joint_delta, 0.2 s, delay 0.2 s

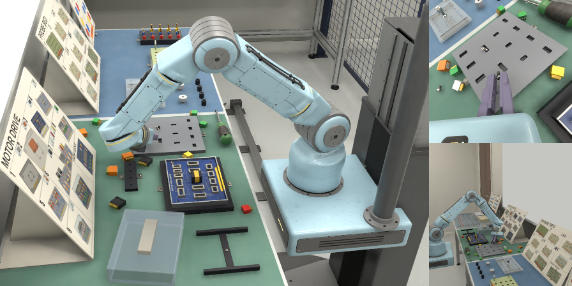R joints -14 45 -18 103 -62 85 -61, 494 -125 47, -45 -72 -53, -85 53 0, 7. Torso joints 420. Base. Camera 558 1150 852, -15 -83 -54, -99 16 4

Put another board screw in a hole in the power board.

R498345567618560374507493
